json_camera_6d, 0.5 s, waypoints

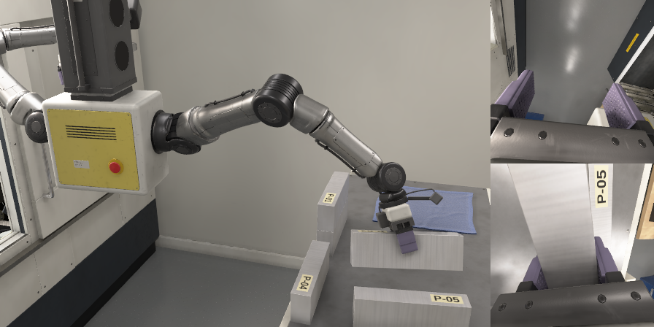R 396 201 1250, 28 96 -1, -10 2 -100, 50. L -629 -308 1900, 3 93 37, 97 6 -24, 94. Camera 2082, -3 -93 -37
{"right": {"position": [0.396, 0.201, 1.250], "rotation": [0.954, -0.283, -0.098, -0.097, 0.019, -0.995], "gripper": 0.050}, "left": {"position": [-0.629, -0.308, 1.900], "rotation": [0.245, -0.365, 0.898, 0.969, 0.065, -0.238], "gripper": 0.094}}

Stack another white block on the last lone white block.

{"right": {"position": [0.391, 0.226, 1.185], "rotation": [0.951, -0.261, -0.168, -0.173, 0.005, -0.985], "gripper": 0.040}, "left": {"position": [-0.627, -0.307, 1.900], "rotation": [0.244, -0.364, 0.899, 0.969, 0.063, -0.238], "gripper": 0.094}}
